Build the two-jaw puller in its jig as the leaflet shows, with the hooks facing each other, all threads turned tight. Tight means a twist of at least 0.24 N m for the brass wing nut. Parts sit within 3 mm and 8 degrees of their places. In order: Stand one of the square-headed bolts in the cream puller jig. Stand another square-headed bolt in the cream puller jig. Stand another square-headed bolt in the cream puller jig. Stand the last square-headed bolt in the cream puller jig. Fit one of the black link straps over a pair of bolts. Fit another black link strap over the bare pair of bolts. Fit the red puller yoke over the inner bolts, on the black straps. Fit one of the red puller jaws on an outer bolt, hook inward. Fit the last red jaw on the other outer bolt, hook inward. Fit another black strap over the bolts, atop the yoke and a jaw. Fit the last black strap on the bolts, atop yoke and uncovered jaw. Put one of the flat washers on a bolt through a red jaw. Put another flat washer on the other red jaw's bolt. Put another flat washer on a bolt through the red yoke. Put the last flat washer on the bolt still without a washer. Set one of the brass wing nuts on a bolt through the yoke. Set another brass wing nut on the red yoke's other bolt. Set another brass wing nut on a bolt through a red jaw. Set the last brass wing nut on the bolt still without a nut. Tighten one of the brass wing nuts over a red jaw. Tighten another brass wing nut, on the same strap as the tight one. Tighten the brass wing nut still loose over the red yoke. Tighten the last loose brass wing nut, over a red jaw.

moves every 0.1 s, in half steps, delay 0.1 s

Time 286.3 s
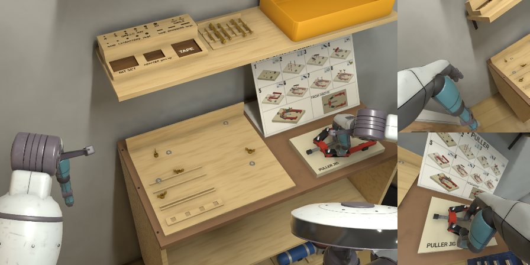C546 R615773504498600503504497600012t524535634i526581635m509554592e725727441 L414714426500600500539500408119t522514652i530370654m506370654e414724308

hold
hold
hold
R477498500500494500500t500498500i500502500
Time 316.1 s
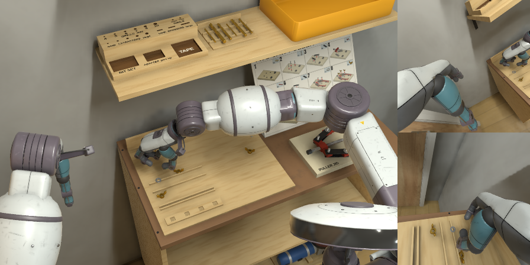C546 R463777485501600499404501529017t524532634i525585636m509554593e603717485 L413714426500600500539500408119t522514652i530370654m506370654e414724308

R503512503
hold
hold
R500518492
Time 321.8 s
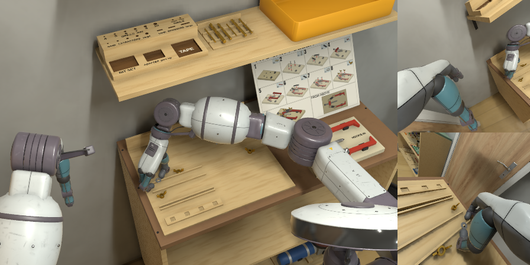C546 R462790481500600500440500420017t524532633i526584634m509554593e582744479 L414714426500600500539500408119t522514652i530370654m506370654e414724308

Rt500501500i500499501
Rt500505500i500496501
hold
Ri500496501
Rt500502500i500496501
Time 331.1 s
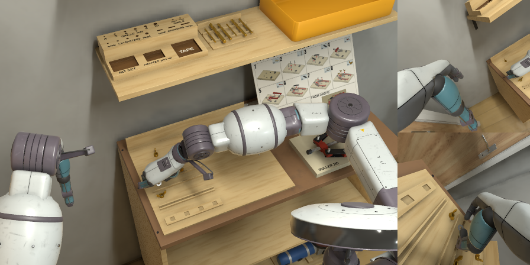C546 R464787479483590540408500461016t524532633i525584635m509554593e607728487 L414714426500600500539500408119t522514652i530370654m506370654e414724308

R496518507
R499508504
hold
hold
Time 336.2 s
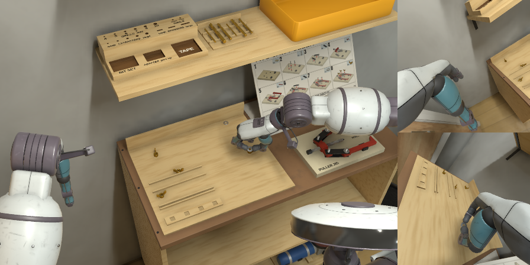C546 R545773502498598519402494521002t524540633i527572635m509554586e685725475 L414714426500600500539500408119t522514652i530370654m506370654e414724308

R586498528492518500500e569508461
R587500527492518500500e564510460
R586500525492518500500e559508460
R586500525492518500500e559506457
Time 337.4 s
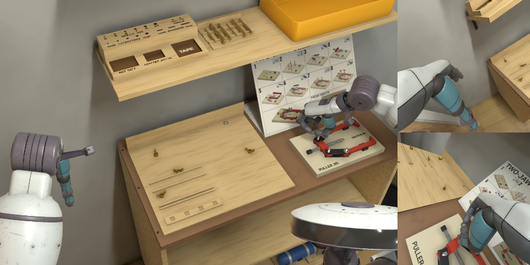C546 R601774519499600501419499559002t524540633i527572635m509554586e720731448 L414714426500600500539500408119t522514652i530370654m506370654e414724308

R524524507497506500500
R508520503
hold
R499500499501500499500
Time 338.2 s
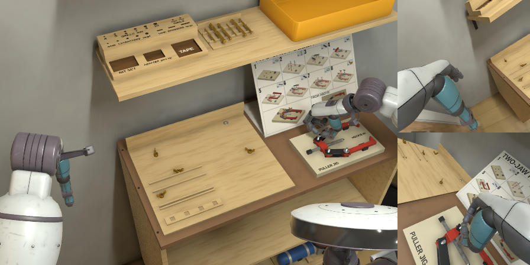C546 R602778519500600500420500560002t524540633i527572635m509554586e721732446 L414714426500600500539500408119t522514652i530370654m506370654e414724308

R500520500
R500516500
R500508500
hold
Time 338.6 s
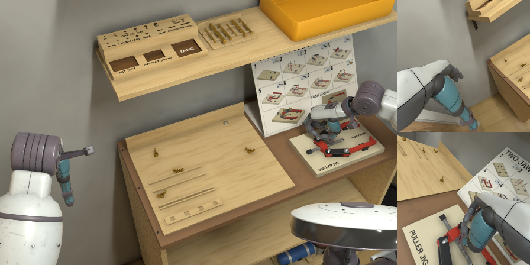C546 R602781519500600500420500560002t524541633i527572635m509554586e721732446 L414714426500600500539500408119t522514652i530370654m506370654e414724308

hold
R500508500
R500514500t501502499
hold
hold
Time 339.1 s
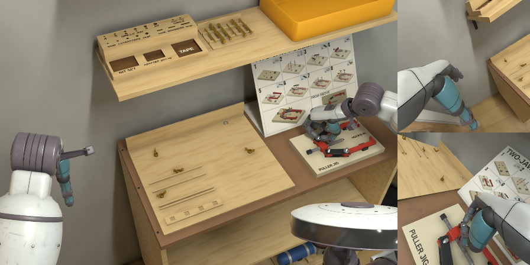C546 R602782520500600500420500560002t524541633i527572635m509554586e721733446 L414714426500600500539500408119t522514652i530370654m506370654e414724308

hold
Rt500501500i500499500
Rt499500500i500499500
Rt500499500i500501500
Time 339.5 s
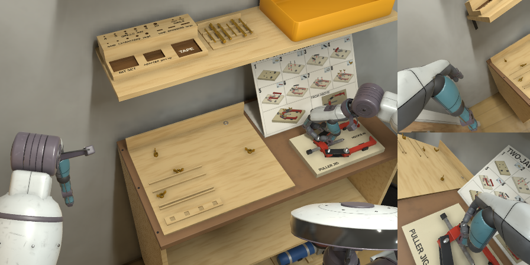C546 R602782519500600500420500560002t524541633i527572635m509554586e721733446 L414714426500600500539500408119t522514652i530370654m506370654e414724308

hold
Rt501498500i500502500
Rt500498500i500502500
Rt500495500i499506500m500500501
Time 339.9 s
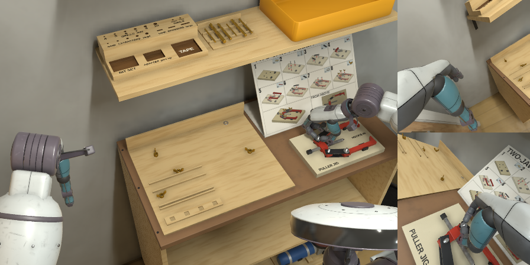C546 R602782519500600500420500560005t524539633i527574635m509554586e721733446 L414714426500600500539500408119t522514652i530370654m506370654e414724308

Rt500497500i499506500m500500504
Rm500500505
Rm500500505
R500494500t500501500
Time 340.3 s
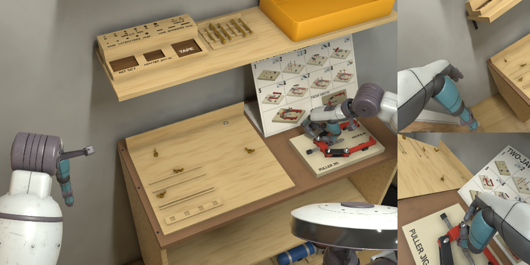C546 R602782519500600500420500560010t525536633i526579635m509554591e721733446 L414714426500600500539500408119t522514652i530370654m506370654e414724308

R500480500
R500464500
R500454500m499500501
R500460500
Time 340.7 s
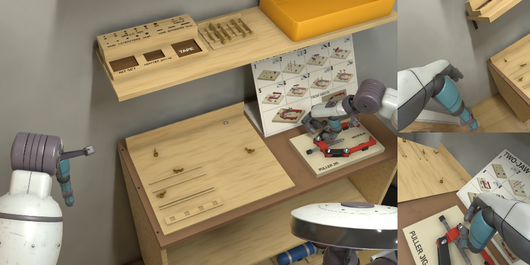C546 R602774519500600500420499560009t525537633i526579635m508554593e721732446 L414714426500600500539500408119t522514652i530370654m506370654e414724308

R499480499
hold
hold
hold
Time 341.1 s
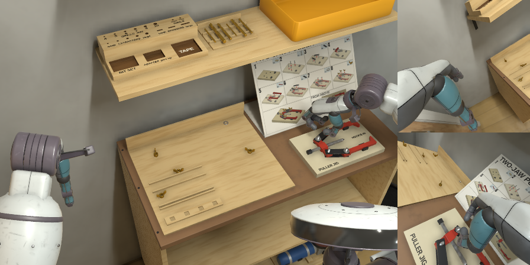C546 R602773519500600500420500560009t525537633i526579635m508554593e721731446 L414714426500600500539500408119t522514652i530370654m506370654e414724308

R476498493t500496500i500504500
R446494485499502499500t499493501i499507500e473486532
R420496478499504499500t500490501i499510500e455482546
R404498473499506499500t499490502i498510501e448482553
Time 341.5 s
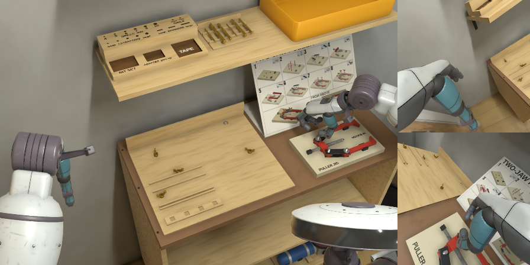C546 R592772516500600499421501562019t524531634i525586635m508554593e716729452 L414714426500600500539500408119t522514652i530370654m506370654e414724308

R399502467499506499500t498489506i498510506e437482558
R399500467499504499500t497489512i497510512e431480558
R397498469499504499500t497489515i497511516e426482558
R397498469499506499500t499491512i498510512e421480557
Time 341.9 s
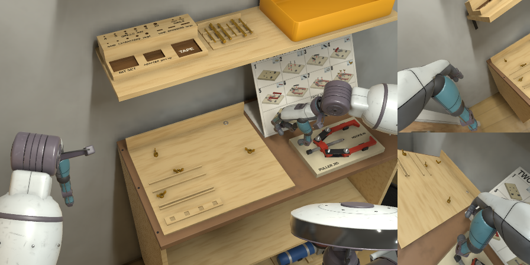C546 R568772509502600498424503565043t521515648i521603651m508554593e701725465 L414714426500600500539500408119t522514652i530370654m506370654e414724308

R397502472499506499500t502489507i500506506e414482555
R398500481499506499500t502490503i500509502e409482552
R405500511500506497500t502488501i500511501e410486548
R417500544500506497500t502489500i500512500e414490541
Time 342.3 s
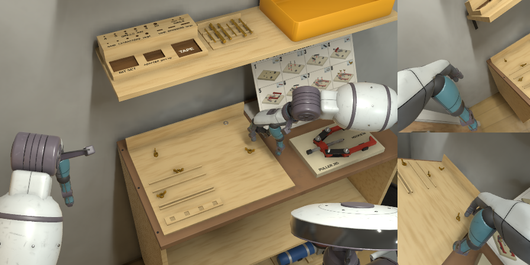C546 R547772508504600496427505568063t523502653i521615655m508554593e681721476 L414714426500600500539500408119t522514652i530370654m506370654e414724308

R446502574499508499500t499488500i501507501e436498529
R474502597t498489499i501508499e456500518
R494502606500506500500t498490499i501509498
R501504602500506500500i500507498
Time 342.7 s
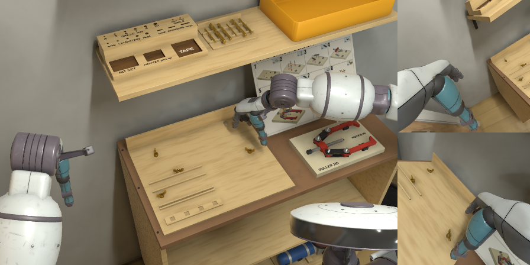C546 R541772528505600494431508572080t522488652i522623655m508554593e669721482 L414714426500600500539500408119t522514652i530370654m506370654e414724308

R502518574
R502530542
R503524517503502500500
hold
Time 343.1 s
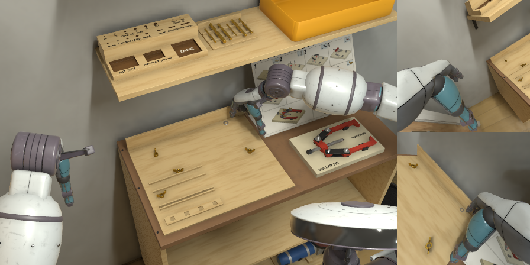C546 R541777536505600494432507573085t522486652i522629653m508554593e665724483 L414714426500600500539500408119t522514652i530370654m506370654e414724308

hold
hold
hold
hold
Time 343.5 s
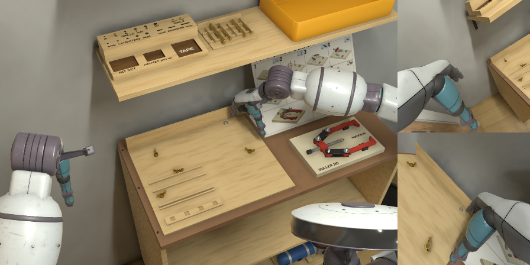C546 R541777536505600495432507573085t522486652i522629653m508554593e666724483 L414714426500600500539500408119t522514652i530370654m506370654e414724308

hold
hold
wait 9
R507500482e514492495
R515500466
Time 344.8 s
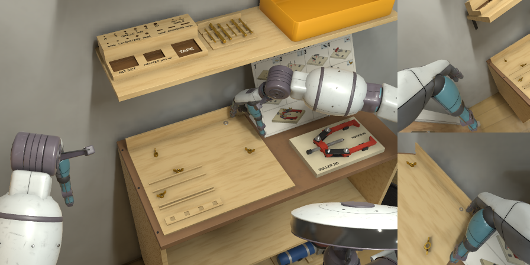C546 R542777533505600495432507573085t522486652i522629653m508554593e667723483 L414714426500600500539500408119t522514652i530370654m506370654e414724308

R512498475
hold
hold
hold
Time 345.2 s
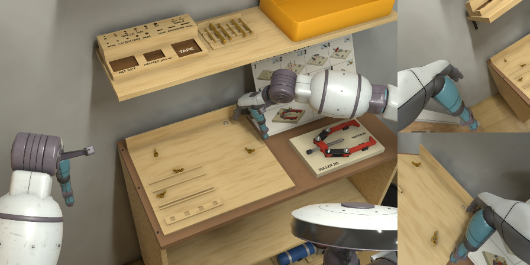C546 R543777531505600495432507573085t522486652i522629653m508554593e669723482 L414714426500600500539500408119t522514652i530370654m506370654e414725308

hold
hold
Rt502502501i500502499
Rt530519503i503513495m500501514
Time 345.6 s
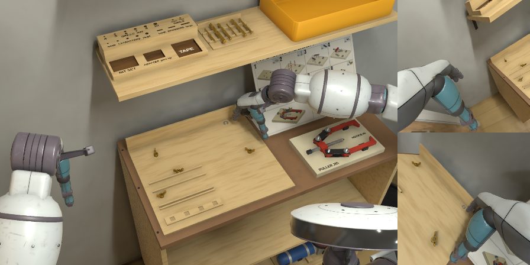C546 R543777531505600495432507573084t523487652i522630652m508554593e669723482 L414714426500600500539500408119t522514652i530370654m506370654e414725309

Rt564555493i507525488m498526549
Rt571590469i511540473m497586558
Rt536608446i512535472m498626522
Rt489593446i510526476m500603488
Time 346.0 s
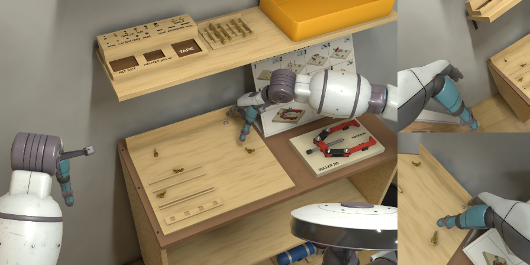C546 R543777531505600495432507573057t601572626i532666632m505633657e669723482 L414714426500600500539500408119t522514652i530370654m506370654e414725309

Rt472555466i505511488
Rt482519490i502500499m500513489
Rt492500504i501495505m500485509
R500500500t493489514i503482515m500424519
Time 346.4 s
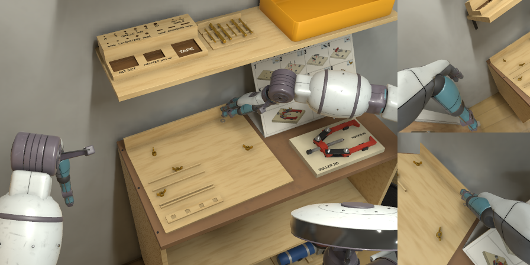C546 R543777531505600495432507573029t577624595i537671627m506676638e669723482 L414714426500600500539500408119t522514652i530370654m506370654e414725309

Rt484481519i504478517m501378482
Rt474475518i503476515m501396438
Rt475484511i501482509m501448429
Rt485492502i500491503
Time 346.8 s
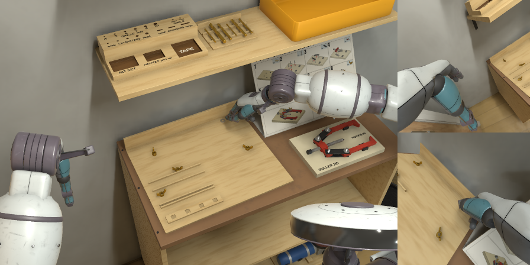C546 R543777531505600495432507573000t547600617i540636651m507550588e669723482 L414714426500600500539500408119t522514652i530370654m506370654e414725309

Rt495497500i500498500
Rt497499500i500502498m500500495
R497502500501502501500t499499499i500503498
R493510501504508504500t500498500i501503497
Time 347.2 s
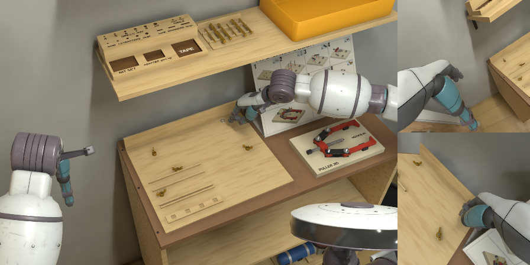C546 R543777531504600495432506573000t544598618i539632653m507550580e669723482 L414714426500600500539500408119t522514652i530370654m506370654e414725309

R487520501508516506500t500498500i501504497
R482528504514524509500t500499500
R477532502518530510500
R477532502520530512500
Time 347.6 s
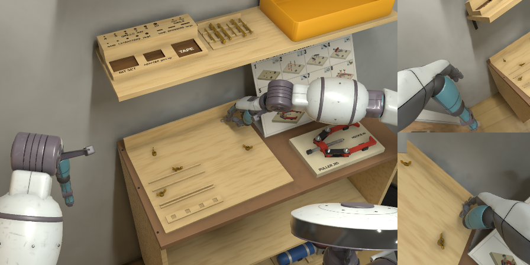C546 R539782532498600504446496584000t544596618i540636650m507550580e668726483 L414714426500600500539500408119t522514652i530370654m506370654e414725309

R479532501518526510500e477514508
R483530500515522507500
R487526501510514504500
R494526500504506501500
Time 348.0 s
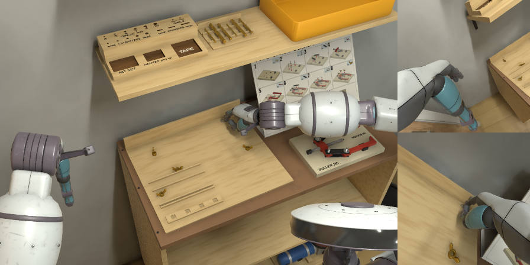C546 R535788533493599515460484590000t544596617i540636650m507550580e664730484 L414714426500600500539500408119t522514652i530370654m506370654e414725308

R501522499
R504510493
R506504486500500500500
R509504480
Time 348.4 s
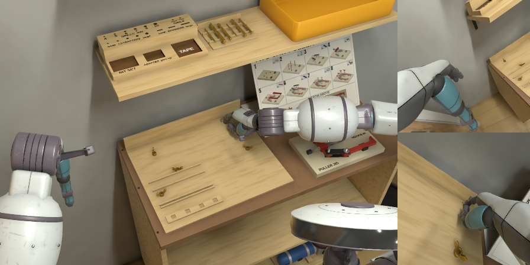C546 R536791531493598516461482590000t544596617i540638649m507550580e665731484 L414714426500600500539500408119t522514652i530370654m506370654e414725308

R512504475i499497501
R513502473e510494496
R509498478496500499500i499496501
R503486489490500496500
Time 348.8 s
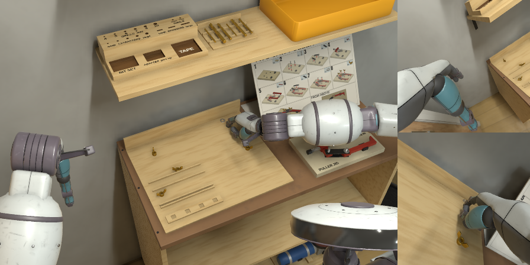C546 R538790526493599515461484591000t544596617i540636649m507550580e667731483 L414714426500600500539500408119t522514652i530370654m506370654e414725308

R500474500486500494500i500497501
R499464504483500491500
R499464504483500491500i501501500
R497466503485500493500
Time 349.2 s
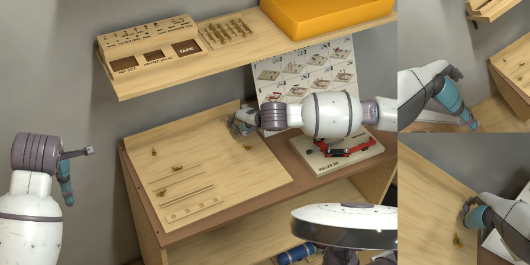C546 R538783526499600504461496592000t544596617i540635650m507550580e665726484 L414714426500600500539500408119t522514652i530370654m506370654e414725309

R499476501489500497500e487478501
Ri500501500
R500496500499500499500
hold
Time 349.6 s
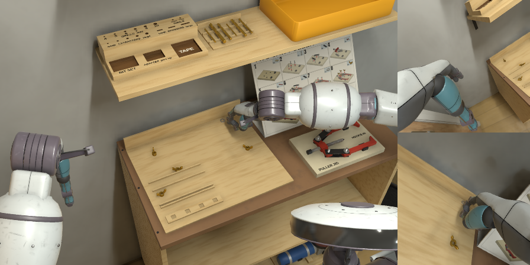C546 R538781526500600500461500592000t544596617i540636650m507550580e663723484 L414714426500600500539500408119t522514652i530370654m506370654e414724308

hold
Rt500499501i499500500
Rt499486515i495499501m500500502
Rt493451535i490496502m501501506
Rt485418536i486494503m501501507
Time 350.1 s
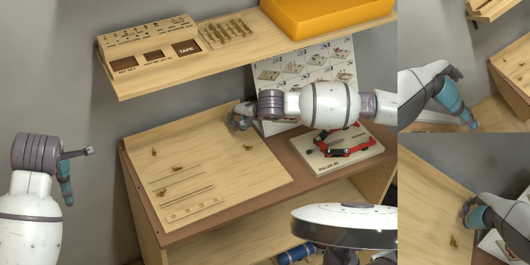C546 R538781526500600500461500592000t544589626i537636650m507550581e663723484 L414714426500600500539500408119t522514652i530370654m506370654e414724308

Rt483412520m501503509
Rt484442504i491496501
Rt490465495m500503506
Rt494484496
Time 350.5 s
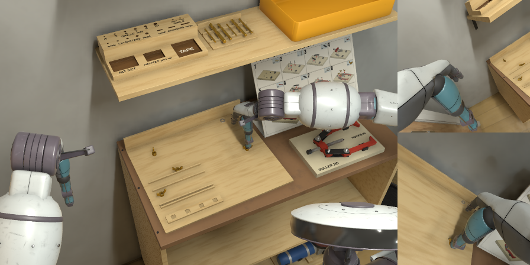C546 R538781526500600500461500592073t525498655i523630653m509553590e663723484 L414714426500600500539500408119t522514652i530370654m506370654e414724308

hold
hold
hold
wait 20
R491488503500508500500
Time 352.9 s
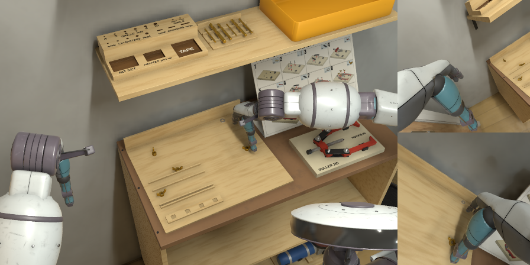C546 R538781526500600500461500592085t521487652i521630653m508554593e663723484 L414714426500600500539500408119t522514652i530370654m506370654e414724308

R483478505499516501500
R473482507497526500500
R466494508496534499500
R459498509496538499500
